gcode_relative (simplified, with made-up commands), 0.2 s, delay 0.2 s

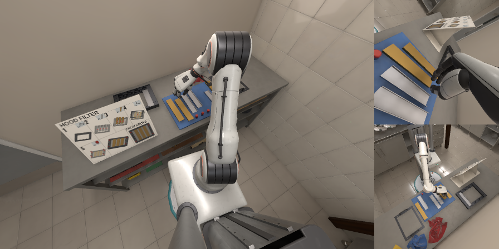R 642 -31 947, 31 4 -95, -18 98 -2, 12, tips 22 50 176, 33 83 178, 9 83 178, -14 57 94, -31 55 85. Base. Camera 5 136 1640, 47 -15 -87, -31 -95 0

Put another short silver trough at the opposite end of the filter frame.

G91 G1 X-13.6 Y-44.4 Z-4.8 A0.0 B7.3 C0.0 S11.6
